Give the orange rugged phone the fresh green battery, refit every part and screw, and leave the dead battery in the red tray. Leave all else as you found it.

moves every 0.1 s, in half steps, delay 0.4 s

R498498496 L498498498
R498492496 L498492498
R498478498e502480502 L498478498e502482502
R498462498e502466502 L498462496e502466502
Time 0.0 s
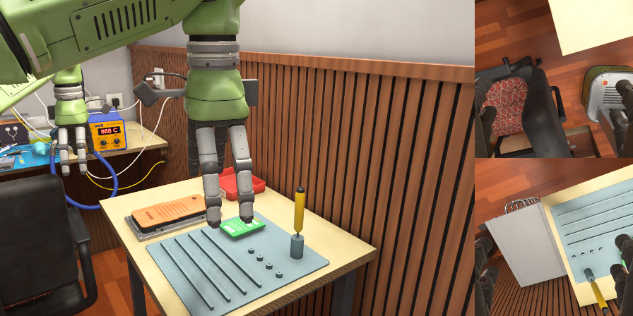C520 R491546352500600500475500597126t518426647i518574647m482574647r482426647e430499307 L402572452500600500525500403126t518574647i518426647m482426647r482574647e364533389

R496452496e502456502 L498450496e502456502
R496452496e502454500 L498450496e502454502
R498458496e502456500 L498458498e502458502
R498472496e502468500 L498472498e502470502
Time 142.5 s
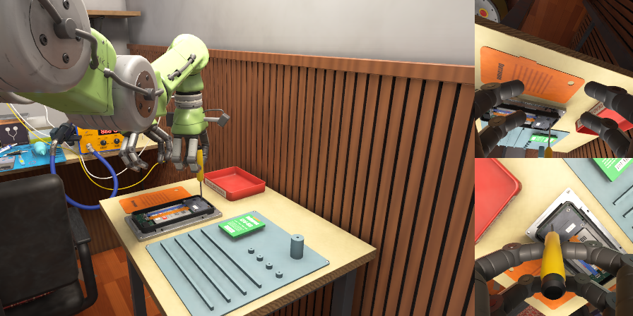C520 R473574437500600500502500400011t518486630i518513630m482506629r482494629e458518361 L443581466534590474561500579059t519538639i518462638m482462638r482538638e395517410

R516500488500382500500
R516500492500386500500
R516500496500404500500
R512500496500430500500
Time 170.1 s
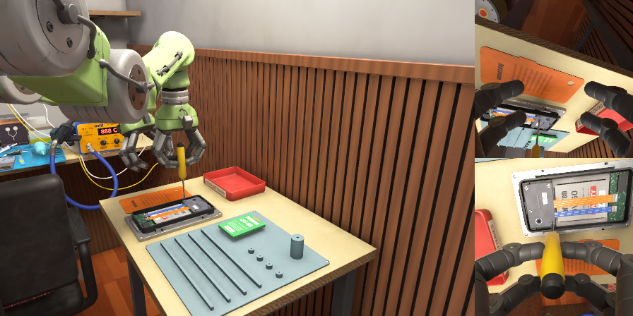C520 R465573443500600500407500463011t518486630i518513630m482506629r482494629e454516366 L443581466534590474561500579059t519538639i518462638m482462638r482538638e395517410

R514496484500616500500
R513498480500612500500
R508498482500594500500
R506496486500570500500
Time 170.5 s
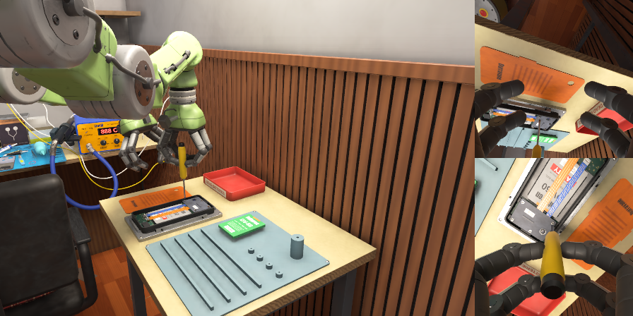C520 R469573443500600500411500545011t518486630i518513630m482506629r482494629e457515366 L443581466534590474561500579059t519538639i518462638m482462638r482538638e395517410

R502498490500538500500
R500498494500514500500
hold
hold
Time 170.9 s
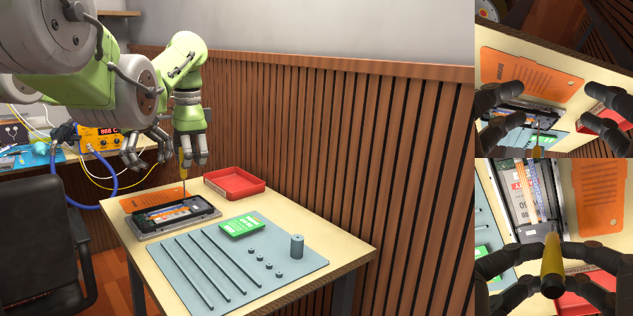C520 R472573440500600500469500595011t518486630i518513630m482506629r482494629e458518364 L443581466534590474561500579059t519538639i518462638m482462638r482538638e395517410

hold
hold
hold
R498500498
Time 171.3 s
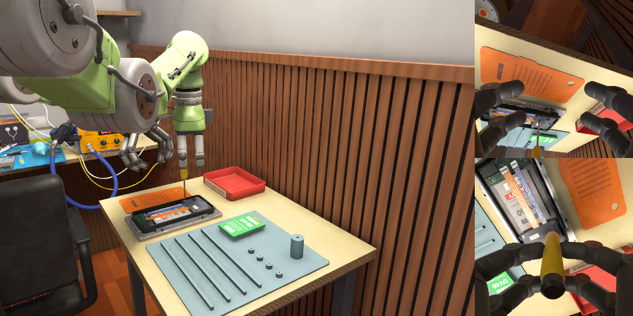C520 R472572439500600500486500599011t518486630i518513630m482506629r482494629e458518363 L443581466534590474561500579059t519538639i518462638m482462638r482538638e395517410

R496504498
R496504496
R498504496
R500504496
R500504496
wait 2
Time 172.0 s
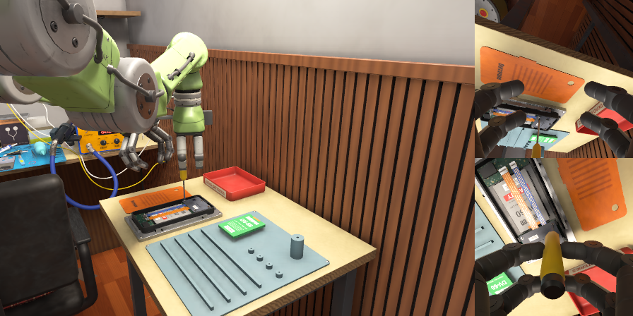C520 R472573439500600500486500599011t518486630i518513630m482506629r482494629e458518363 L443581466534590474561500579059t519538639i518462638m482462638r482538638e395517410

R500496496
R500492496
R502490498
R502490496
hold
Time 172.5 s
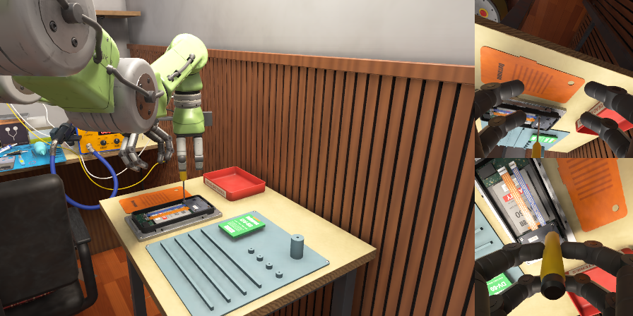C520 R472574439500600500486500599011t518486630i518513630m482506629r482494629e458518363 L443581466534590474561500579059t519538639i518462638m482462638r482538638e395517410

hold
hold
hold
hold
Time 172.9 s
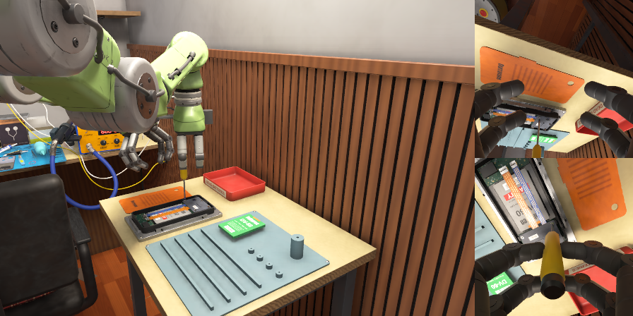C520 R472573439500600500486500599011t518486630i518513630m482506629r482494629e458518364 L443581466534590474561500579059t519538639i518462638m482462638r482538638e395517410

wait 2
R498500498
R498504498
R498504496
R498504496
R500504496
R500504496
